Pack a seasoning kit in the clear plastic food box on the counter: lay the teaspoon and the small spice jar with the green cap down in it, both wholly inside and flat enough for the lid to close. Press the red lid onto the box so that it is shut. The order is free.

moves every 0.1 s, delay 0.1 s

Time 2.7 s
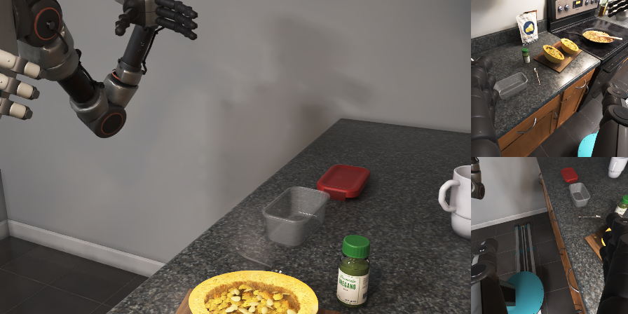C519 R428529394551545574580506441126t500425645i523574647m500574647r477574647e355563315 L461523513537530412407505463126t500576645i523426647m500426647r477426647e413585575

hold
B500502499
B500509496
B500518492
B499527488
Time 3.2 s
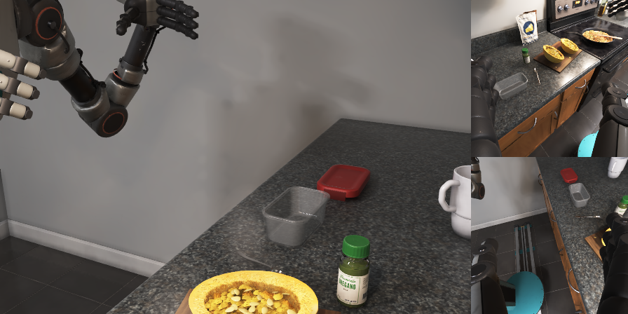C519 R429529396552545573580507440126t500425645i523574647m500574647r477574647e355563318 L463523514536530411407506464126t500576645i523426647m500426647r477426647e417585578

B499535485
B499543482
B498550479
B497556476
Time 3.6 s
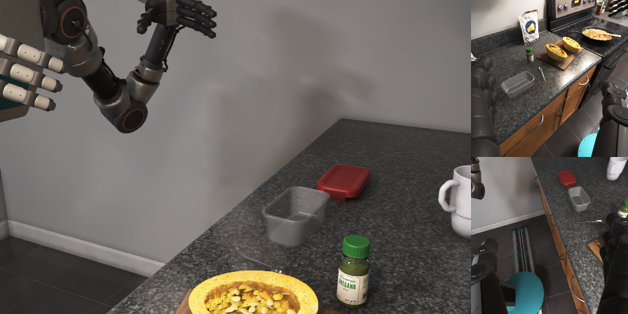C519 R434529409555545570576506436126t500425645i523574647m500574647r477574647e355563334 L474523525531530410405506469126t500576645i523426647m500426647r477426647e431584590

B495560473
B493564472
B492567471
B491568470
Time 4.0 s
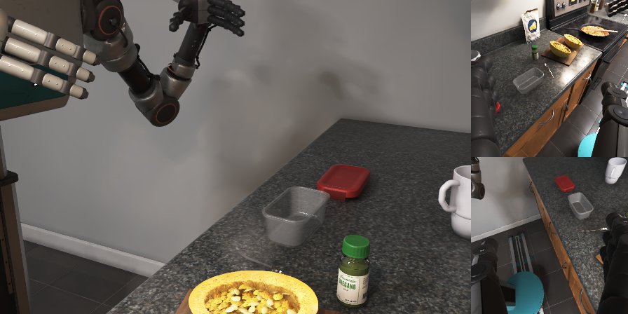C519 R440529428561545565571506429126t500425645i523574647m500574647r477574647e355563360 L490523540523530407403506478126t500576645i523426647m500426647r477426647e452584609

B489568470
B487567471
B486565471
B486562472
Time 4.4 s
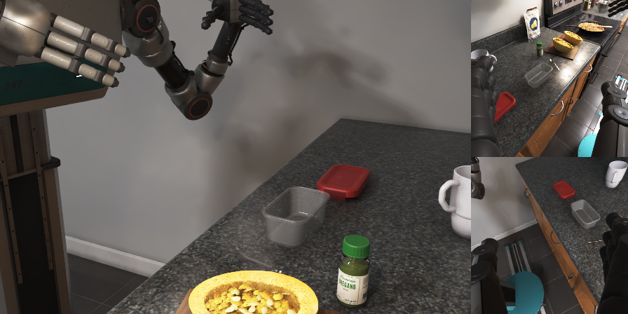C519 R446529449567545559564506423126t500425645i523574647m500574647r477574647e356563389 L506524556515530406401505486126t500576645i523426647m500426647r477426647e475584628

B485557474
B485551477
B487545480
B488538483
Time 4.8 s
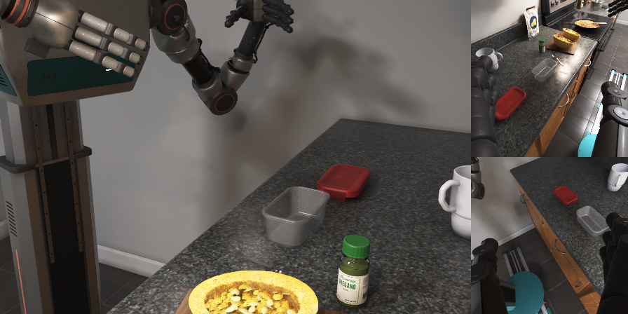C519 R451529465570545555559506419126t500425645i523574647m500574647r477574647e356563408 L517524568508529405400505493126t500576645i523426647m500426647r477426647e489584640

B490530486
B492522489
B495514493
B498506497
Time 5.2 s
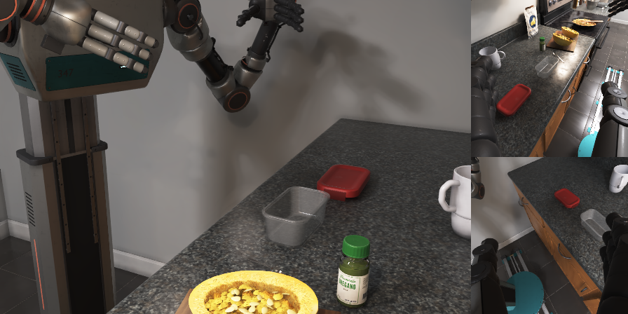C519 R453529475572545552555506417126t500425645i523574647m500574647r477574647e356563423 L524524575505529405400505497126t500576645i523426647m500426647r477426647e499585649

hold
hold
hold
hold
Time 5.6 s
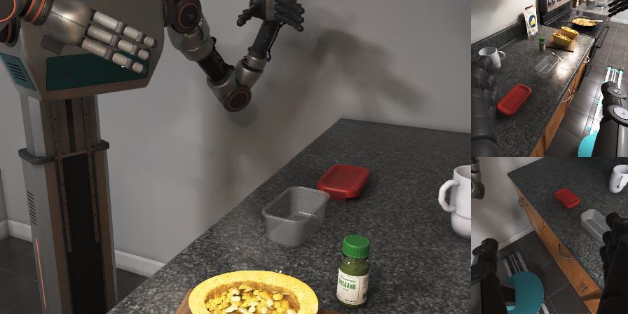C519 R452529474573545552555507417126t500425645i523574647m500574647r477574647e356563425 L524523574504530405400506497126t500576645i523426647m500426647r477426647e500585650

hold
Ri500502499r500502499
Ri500509496r500509496
Ri500514493r500514493
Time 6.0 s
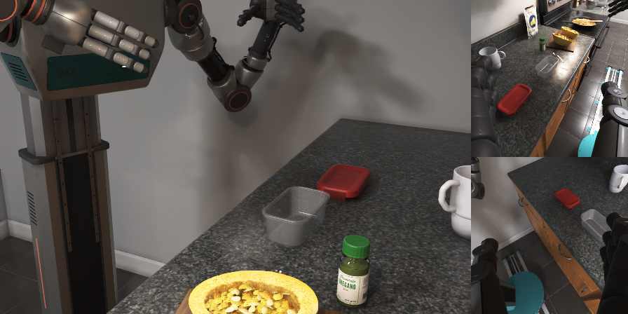C519 R453529475573545552555506417126t500425645i523576646m500574647r477576646e356563425 L524523575504529405400505497126t500576645i523426647m500426647r477426647e500585650

Ri500522487r500522487
hold
Ri500513491r500513491
Ri500508493r500508493
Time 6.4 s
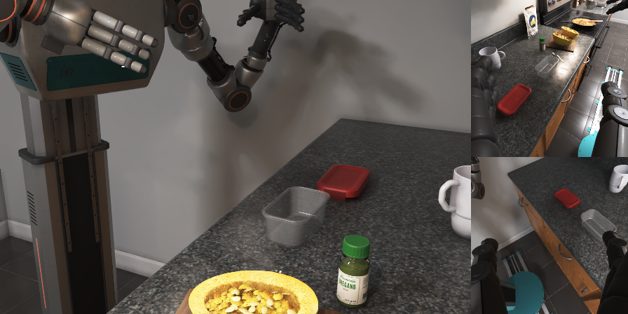C519 R453529475573545552555506417126t500424645i523597633m500574647r477597633e356563425 L524523575504529405400505497126t500576645i523426647m500426647r477426647e500585650

Ri500505496r500505496
hold
R502502499500501501500t500505500m500495500
R506506497500505502500t500511500m500490500
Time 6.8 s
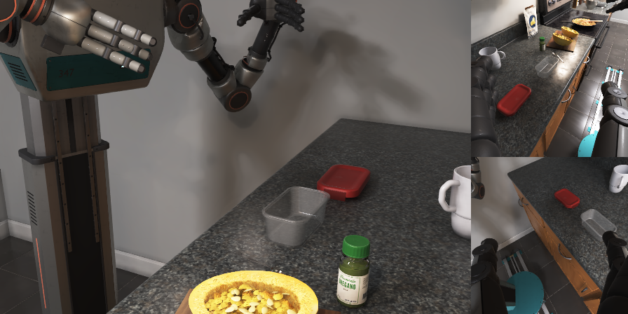C519 R453530475573545551555507417126t500426645i523603629m500572647r477603629e356563425 L524523575504530405400505497126t500576645i523426647m500426647r477426647e500585650

R510510494500508503500t500511500m500489500
R514514491501512504500t500510499m500489499
R518517489501515506500t500508499m500489499
R520519488500516507500t500507500m500489500
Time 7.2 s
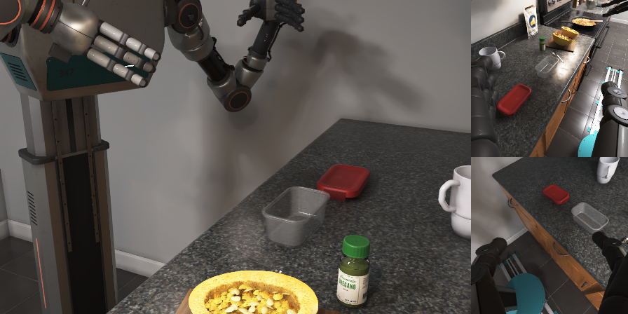C519 R459536471577550539539511409101t500438645i523603629m500557647r477603629e357562424 L524523575504530405400505497126t500576645i523426647m500426647r477426647e500585650

R521521487500517507500t500506500m500488500
R522521487500517507500t500506500m500487497
R522521487500517507500t500508500m500488493
R521521487501517507500t500508500m500487487
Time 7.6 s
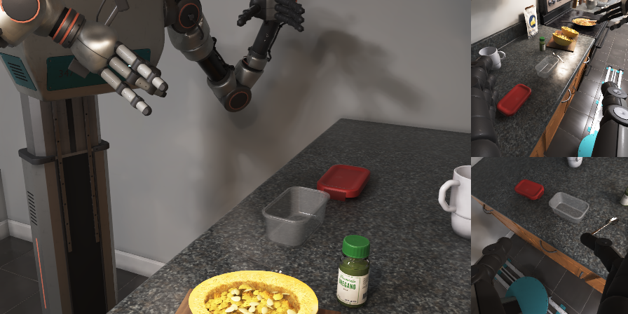C519 R469545464579558520514515402078t500445645i523603629m500541643r477603629e363561423 L524523575504530405400505497126t500576645i523426647m500426647r477426647e500584650

R521521487501518507500t500509500m500488487
R522521487500518507500t500509496m500490491
R522520487500517507500t500510493m500490496
R522521487500517507500t500510490m500490499
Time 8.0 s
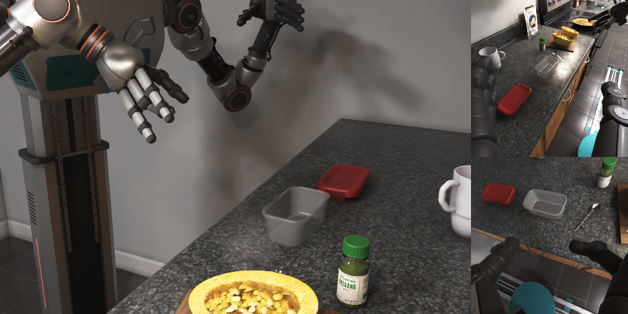C519 R478554458575566501487517402053t500456643i523603629m500527631r477603629e373561424 L524523575504530405400505497126t500576645i523426647m500426647r477426647e500584650

R522521487500517507500t500510487m500495500
R522521488500517507500t500511490m500495500
R522520487500517507500t500509494m500496500
R522521487500517508500t500507498
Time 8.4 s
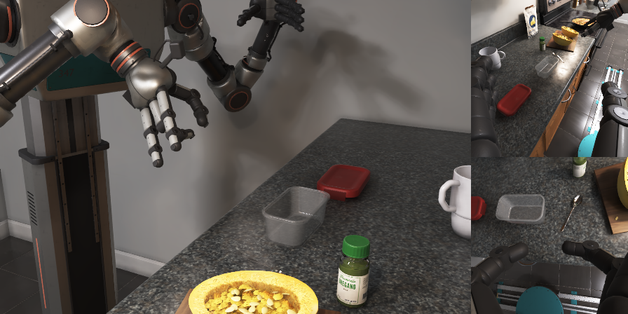C519 R486563453567573485464515408035t500468630i523603629m500521631r477603629e382562425 L524523575504530405400505497126t500576645i523426647m500426647r477426647e500584650

R523521487500517508500t500506500e532503511
R523521488501517507500t500507500e531501512
R523521488501518507500t500506500e529491506
R522521487500517507500t500505500e529480502
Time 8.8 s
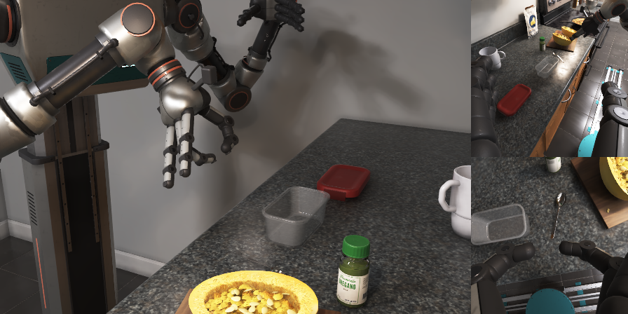C519 R497573446551581470437510423024t500476629i523603629m500518631r477603629e399561429 L524523575504530405400505497126t500576645i523426647m500426647r477426647e500584650

R522520487500516507500t500499500m500499500e527478501
R520519487500515506500t500501498i500499501m500496498r500499501e526480504
R518516489500514505500t500501500i500500499m500501500r500500499e525482506
R515514491500512504500t500502499i500499500m500498499r500499500e522483506
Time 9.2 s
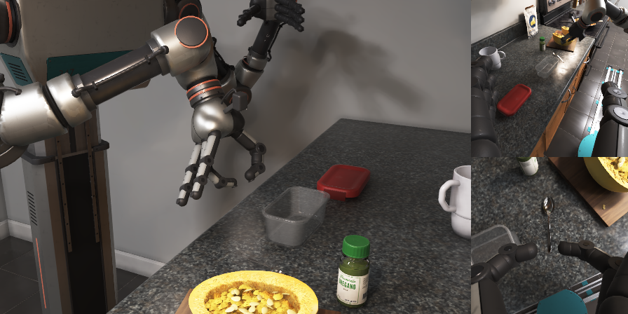C519 R506582440534585460420504440021t500478629i523602630m500516630r477602630e411552431 L524523575504530405400505497126t500576645i523426647m500426647r477426647e500584650

R513512493501509504500t500502500i500501499m500502501r500501499e518485505
R510509494501507503500t500502500i500502498r500502498e515489505
R507505496500505502500i500503498r500503498e509494504
R503502498i500504496r500504496e504497502
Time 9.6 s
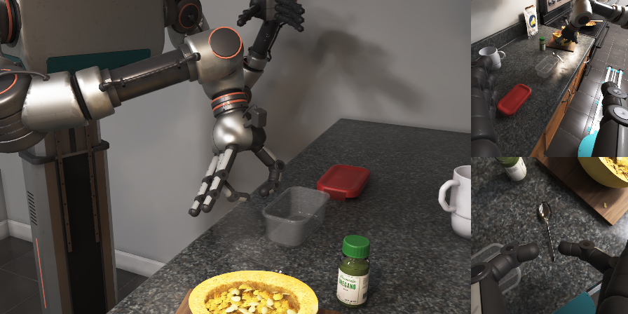C519 R510586437525587457414500449020t500480629i523600632m500518631r477600632e417547433 L524523575504530405400505497126t500576645i523426647m500426647r477426647e500585650

Ri500503497r500503497
hold
hold
R500506500503501502500
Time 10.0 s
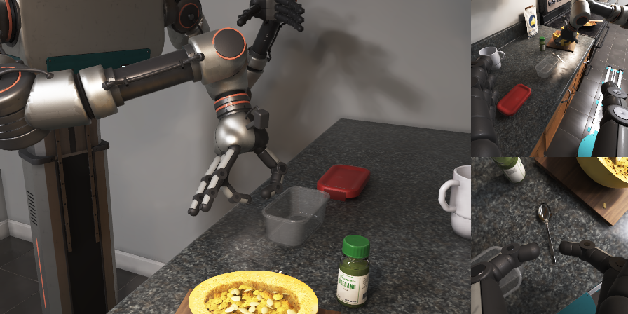C519 R510586437525587457414500450020t500480629i523603629m500518631r477603629e418547433 L524523575504530405400505497126t500576645i523426647m500426647r477426647e500585650

R501512500505501504500
R501518500507501505500
R501522499510502506500
R501525499511503508500
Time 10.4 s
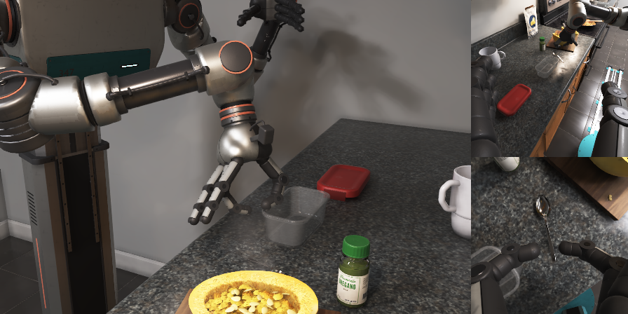C519 R510594437517593466412499452020t500480629i523603629m500518631r477603629e420549435 L524523575504530405400505497126t500576645i523426647m500426647r477426647e500585650

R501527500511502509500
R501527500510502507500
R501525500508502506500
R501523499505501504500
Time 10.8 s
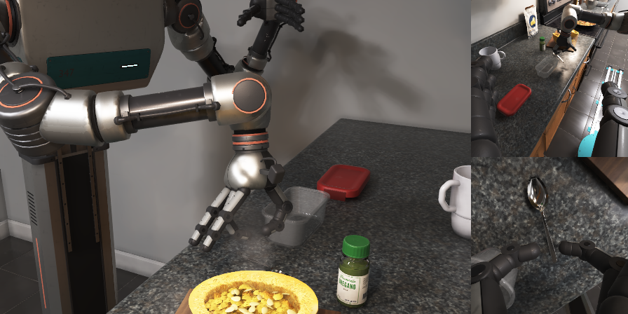C519 R510605437505598480411496454020t500480629i523603629m500518631r477603629e424552440 L524523575504530405400505497126t500576645i523426647m500426647r477426647e500584650

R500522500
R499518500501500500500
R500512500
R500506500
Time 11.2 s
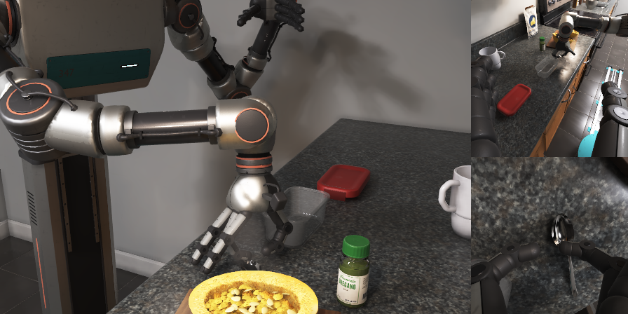C519 R510613437504598483411496454020t500480629i523603629m500518631r477603629e425554442 L524523575504530405400505497126t500576645i523426647m500426647r477426647e500584650

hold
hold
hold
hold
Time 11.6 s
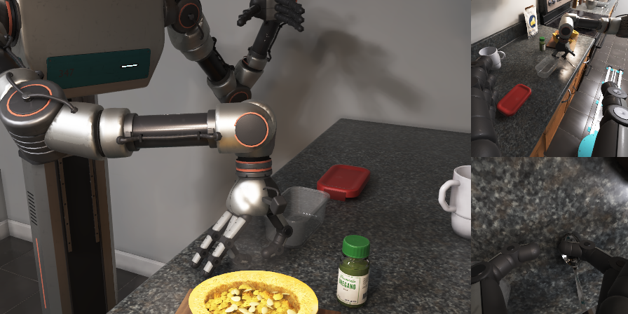C519 R510614437504598483411496454020t500480629i523603629m500518631r477603629e424555442 L524523575504529405400505497126t500576645i523426647m500426647r477426647e500585650

R500491501
R497483502500499500500
R486484509500496500500
R474490516500492500500e477510486
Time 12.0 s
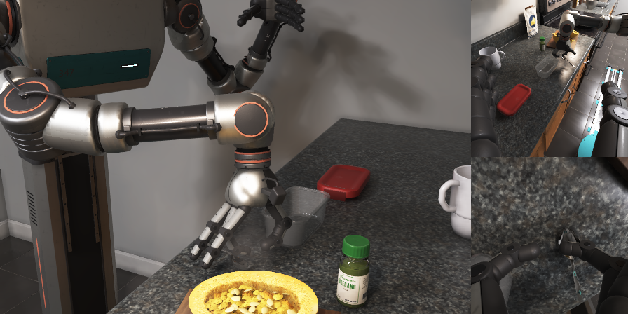C519 R508608439505598483412496452020t500480629i523603629m500518631r477603629e422554439 L524524575504529405400505497126t500576645i523426647m500426647r477426647e500585650

R469496519500491501500
R470501518500491501500
R477507514501493501500
R485514510501495501500
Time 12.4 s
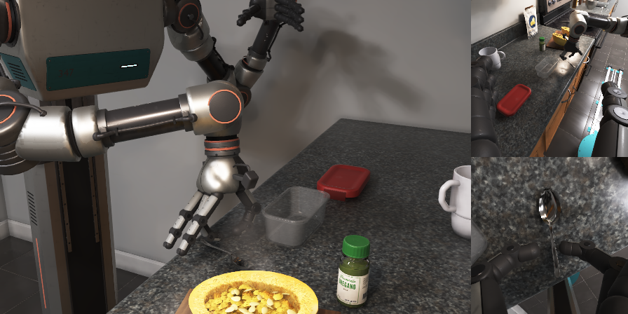C519 R496608447507598483419496441020t500480629i523603629m500518631r477603629e412558434 L524523575504529405400505497126t500576645i523426647m500426647r477426647e500585650

R493515505
R498513502
R499508500
hold
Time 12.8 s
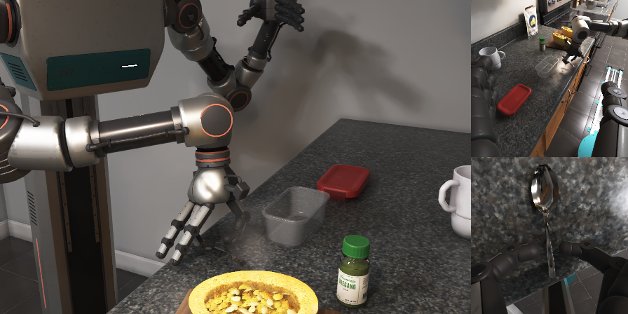C519 R494614448507598484420496440020t500480629i523603629m500518631r477603629e410561435 L524523575504530405400505497126t500576645i523426647m500426647r477426647e500585650

hold
hold
R501501500
R501503500
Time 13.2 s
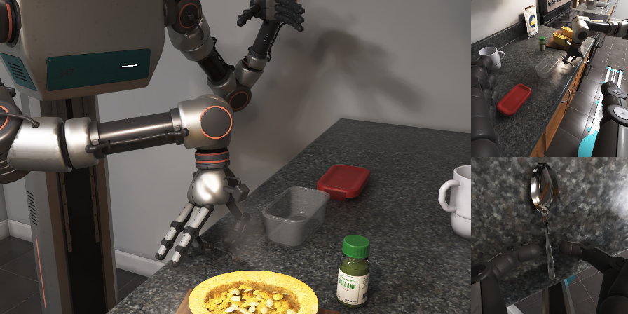C519 R494614448507598484420496440020t500480629i523603629m500518631r477603629e410561435 L524523575504530405400505497126t500576645i523426647m500426647r477426647e500585650

R500504500
R500504500
R500504500
R500504500
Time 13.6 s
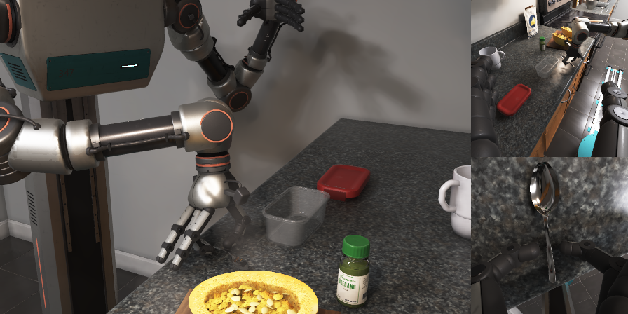C519 R494615448507598484420496440020t500480629i523603629m500518631r477603629e410561435 L524523575504530405400505497126t500576645i523426647m500426647r477426647e500585650

R500504500
R499505500
R499505500
R500500499
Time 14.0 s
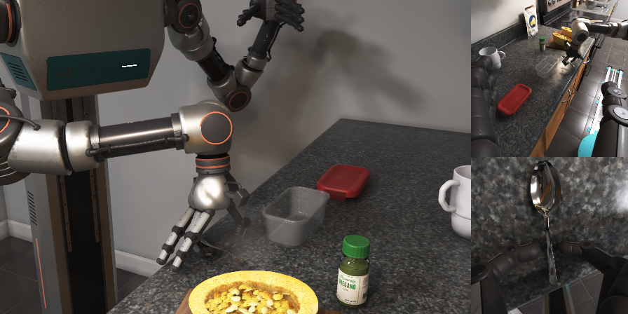C519 R494616448507598484420496440019t500481628i523603629m500518630r477603629e410562435 L524523575504529405400505497126t500576645i523426647m500426647r477426647e500585650

Rt500499502
hold
hold
hold
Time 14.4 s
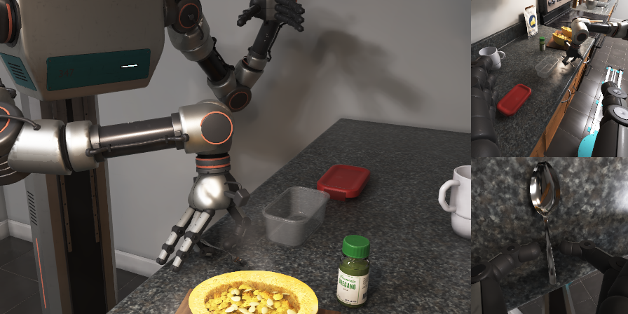C519 R494616448507598484420496440020t500481629i523603629m500518631r477603629e410562435 L524523575504529405400505497126t500576645i523426647m500426647r477426647e500585650

hold
R498499499
R498498498
hold
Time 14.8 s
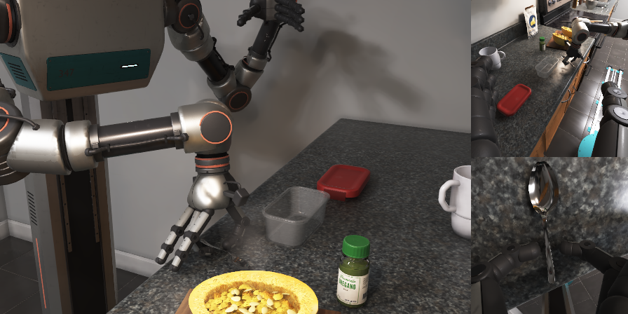C519 R494615447507598484420496440020t500480629i523603629m500518631r477603629e409561435 L524523575504530405400505497126t500576645i523426647m500426647r477426647e500585650

hold
Rt500503500m500497500
Rt500505500m500495500
Rt500505500m500495500
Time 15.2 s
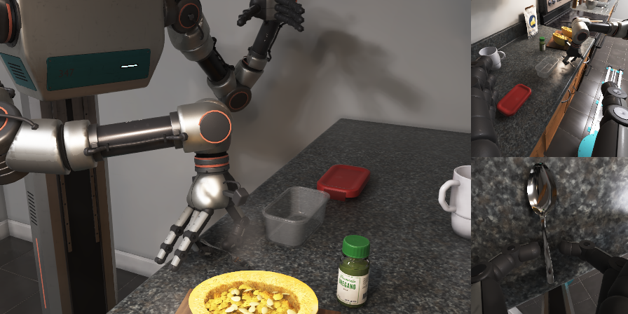C519 R494615447507598484420496440016t500482629i523603629m500516631r477603629e409561435 L524523575504529405400505497126t500576645i523426647m500426647r477426647e500585650

Rt500504500m500495500
Rt500504500m500495500
Rm500495500
Rt500504499m500495500
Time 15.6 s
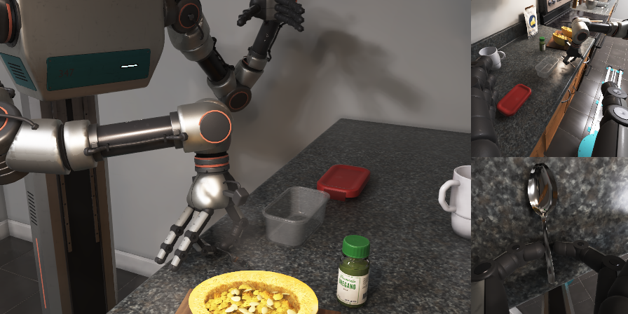C519 R494615447507598484420496440007t500486630i523603629m500511631r477603629e409561435 L524523575504530405400505497126t500576645i523426647m500426647r477426647e500585650

Rt500504499m500495500
Rt500500499m500499499
Rt500501498i500498502m500497497r500498502
Rt500502497i500494505m500495496r500494505
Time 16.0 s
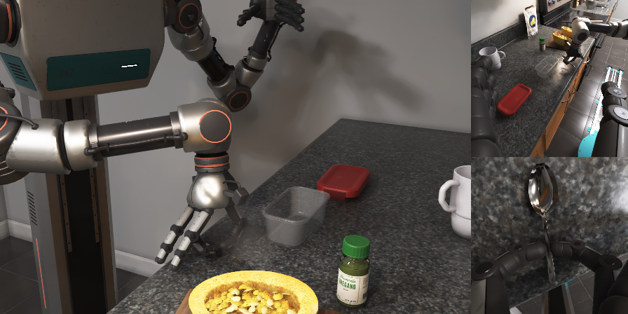C519 R494615447507598484420496440003t500487629i523602629m500508630r477602629e409561435 L524523575504530405400505497126t500576645i523426647m500426647r477426647e500585650

Rt500503498
Ri500494505m500496499r500494505
R499500500i500494505r500494505
Ri500493505r500493505
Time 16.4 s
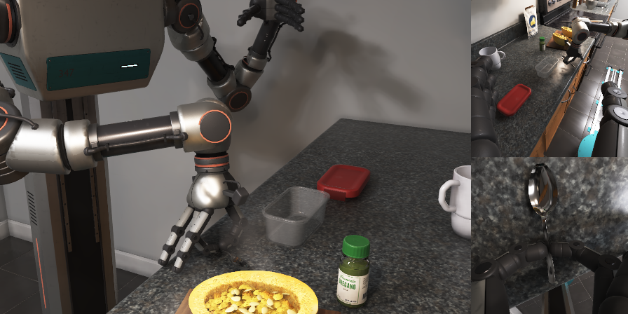C519 R494615447507598484420496440001t500488628i523596635m500507630r477596635e409561435 L524523575504529405400505497126t500576645i523426647m500426647r477426647e500585650

R500499500i500493505m500496498r500493505
R500494500
R501487500500501499500t500503499i500495503r500494503
R503480502501503500500i500497502r500496502
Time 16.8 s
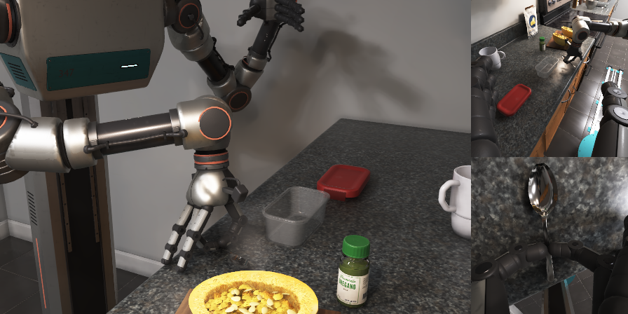C519 R494612447507598484420496440000t500489628i523589640m500506630r477588640e409560434 L524523575504530405400505497126t500576645i523426647m500426647r477426647e500585650

R506477504503505500500i500497501r500497502
R510476507506509501500i500498501m500496498r500496502
R513475509508512501500i500498501
R515477511509513501500i500497502
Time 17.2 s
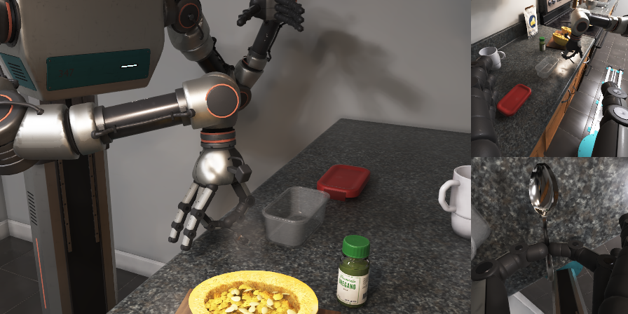C519 R498602450505599491413500451000t500489628i523585642m500506630r477583642e415556435 L524523575504530405400505497126t500576645i523426647m500426647r477426647e500585650

R515480512510514501500
R515483511510515501500
R515485511510515500500
R516487512510515500500
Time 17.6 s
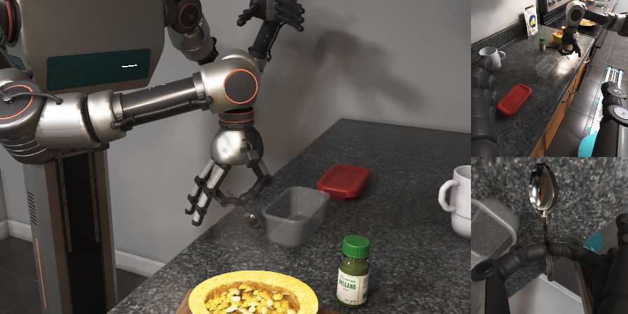C519 R504594455503600505404505471000t500489628i523583643m500506630r477582643e422554439 L524523575504530405400505497126t500576645i523426647m500426647r477426647e500585650

R516488512510515501500
R515488511510514501500
R515488511510514500500
R515488511509515500500
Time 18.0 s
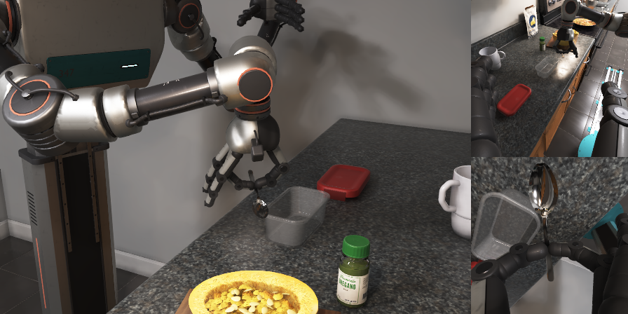C519 R510589460504598518401506491000t500489628i523583643m500506630r477582643e427552443 L524523575504530405400505497126t500576645i523426647m500426647r477426647e500584650

R515488512509515501500e511500512
R515489512510515501500
R515490512510515500500
R515492511510514500500
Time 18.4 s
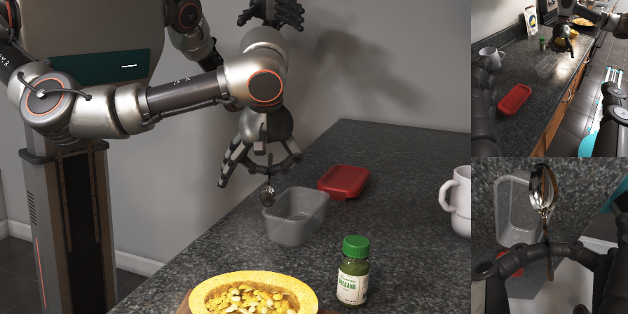C519 R518583466510594532402504518000t500489628i523583643m500506630r477582643e432552448 L524523575504530405400505497126t500576645i523426647m500426647r477426647e500584650

R514494511509514500500
R513495511509513500500
R512496509508512500500
R511498508507510501500
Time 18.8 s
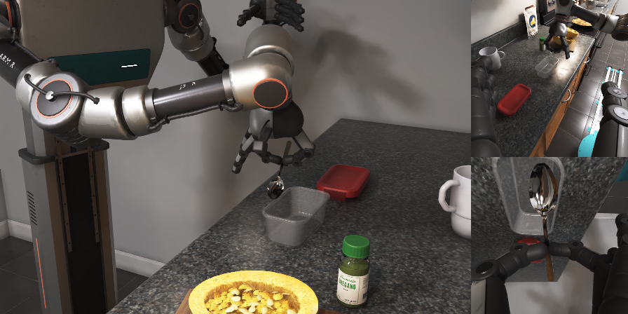C519 R524581471517589542407500537000t500489628i523583643m500506630r477582643e435553451 L524523575504530405400505497126t500576645i523426647m500426647r477426647e500585650

R509498507506509501500
R506498506504507500500
R505499504503505499500
R503499502
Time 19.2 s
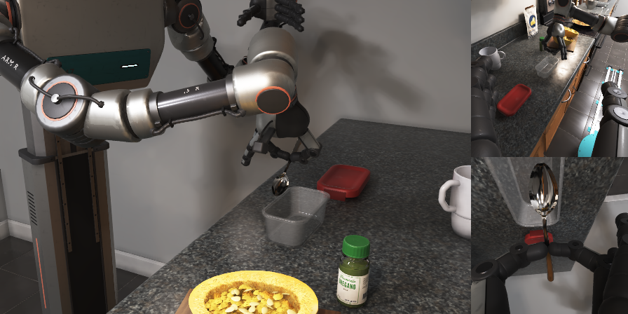C519 R527580473521586546412497547000t500489628i523583643m500506630r477582643e435554453 L524523575504530405400505497126t500576645i523426647m500426647r477426647e500585650

hold
R500500500500500500500
hold
R500501500
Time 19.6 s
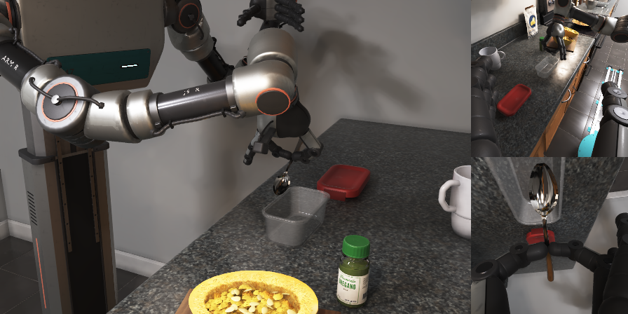C519 R528580473522586547412496547000t500489628i523583643m500506630r477582643e435554453 L524523575504530405400505497126t500576645i523426647m500426647r477426647e500585650

R499508499
R498517499
R498524498
R498528497
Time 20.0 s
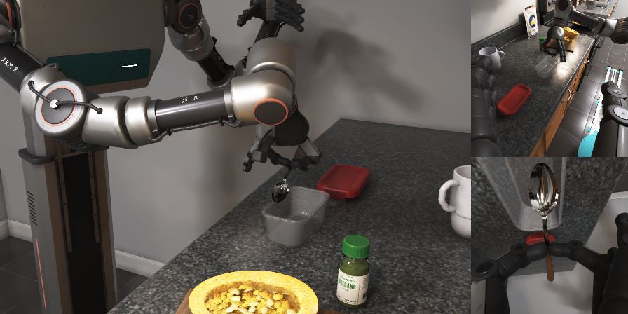C519 R527587473522586547412496547000t500489628i523583643m500506630r477582643e434557453 L524523575504529405400505497126t500576645i523426647m500426647r477426647e500585650

R498526498
R499522499
R499518499
R499516499
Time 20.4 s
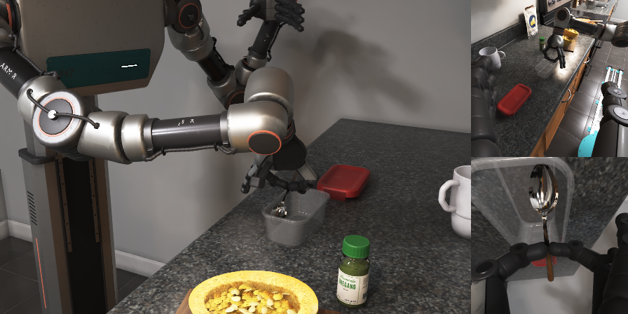C519 R527597472522586547412496547000t500489628i523583643m500506630r477582643e432561454 L524523575504530405400505497126t500576645i523426647m500426647r477426647e500585650

R500514499
R500510500
R500505500
R500502500
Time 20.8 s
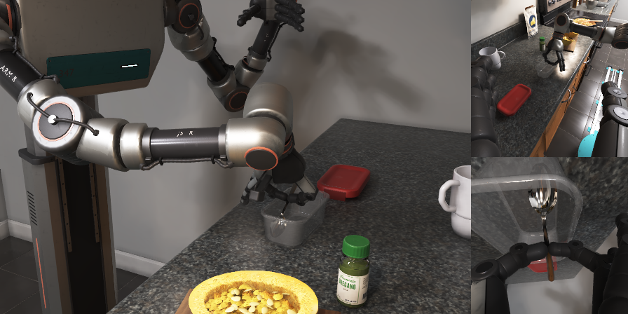C519 R527601472522586547412496547000t500489628i523583643m500506630r477582643e432562455 L524523575504530405400505497126t500576645i523426647m500426647r477426647e500585650

hold
hold
Rt500502499i500501499m500497498
Rt500501500i500500499m500499500
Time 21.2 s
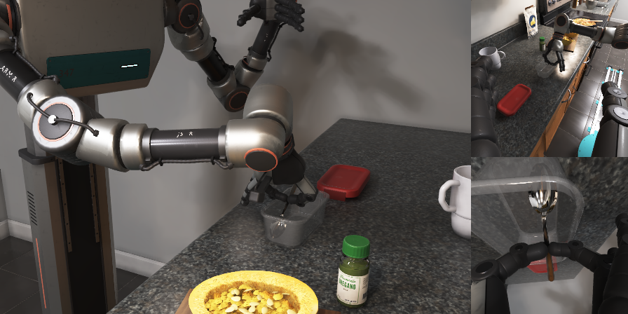C519 R527601472522586547412497547000t500489628i523583643m500506630r477582643e432562455 L524523575504530405400505497126t500576645i523426647m500426647r477426647e500585650

Rt500499500i500500501m500501500
Rt500498500m500502500
Rt500497500i500499501m500503500
Rt500497500m500503500
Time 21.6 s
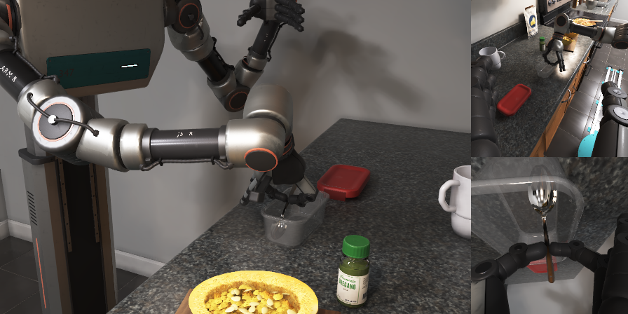C519 R527601472522586547412496547002t500487629i523583644m500508630r477582643e432562455 L524523575504529405400505497126t500576645i523426647m500426647r477426647e500585650

Rt500494500i500503498m500507500r500504498
Rt500494500i500510494m500509500r500511493
Rt500496500i500518488m500508501r500515490
Ri500514490m500506501r500514491
